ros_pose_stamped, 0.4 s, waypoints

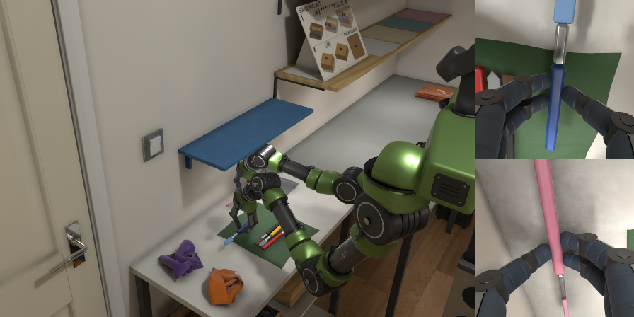R 808 -164 22, 14 -1 -99, -99 5 -14, 7, tips 0 -11 144, 12 13 146, -12 14 146. L 639 44 56, 7 0 -100, 99 7 7, 9, tips 0 15 145, 12 -12 146, -12 -12 146. Camera -189 1071 1093, 55 -67 -50, -76 -64 1
right_pose: {position: {x: 0.8077, y: -0.1642, z: 0.0215}, orientation: {x: -0.687, y: 0.723, z: -0.052, w: 0.049}}
right_gripper: {position: 0.0070}
right_thumb: {thumb_x: 0.0000, thumb_y: -0.0109, thumb_z: 0.1444}
right_index: {index_x: 0.0115, index_y: 0.0126, index_z: 0.1464}
right_middle: {middle_x: -0.0115, middle_y: 0.0138, middle_z: 0.1465}
left_pose: {position: {x: 0.6387, y: 0.0442, z: 0.0565}, orientation: {x: 0.681, y: 0.731, z: 0.026, w: 0.026}}
left_gripper: {position: 0.0090}
left_thumb: {thumb_x: 0.0000, thumb_y: 0.0145, thumb_z: 0.1447}
left_index: {index_x: 0.0115, index_y: -0.0117, index_z: 0.1463}
left_middle: {middle_x: -0.0115, middle_y: -0.0115, middle_z: 0.1462}

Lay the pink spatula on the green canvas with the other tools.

right_pose: {position: {x: 0.7644, y: -0.1764, z: 0.0463}, orientation: {x: -0.665, y: 0.737, z: -0.089, w: 0.081}}
right_gripper: {position: 0.0000}
right_thumb: {thumb_x: 0.0000, thumb_y: 0.0009, thumb_z: 0.1394}
right_index: {index_x: 0.0115, index_y: 0.0026, index_z: 0.1424}
right_middle: {middle_x: -0.0115, middle_y: 0.0041, middle_z: 0.1423}
left_pose: {position: {x: 0.6264, y: 0.0372, z: 0.0578}, orientation: {x: 0.681, y: 0.731, z: 0.026, w: 0.026}}
left_gripper: {position: 0.0000}
left_thumb: {thumb_x: 0.0000, thumb_y: 0.0034, thumb_z: 0.1404}
left_index: {index_x: 0.0115, index_y: -0.0023, index_z: 0.1428}
left_middle: {middle_x: -0.0115, middle_y: -0.0031, middle_z: 0.1429}
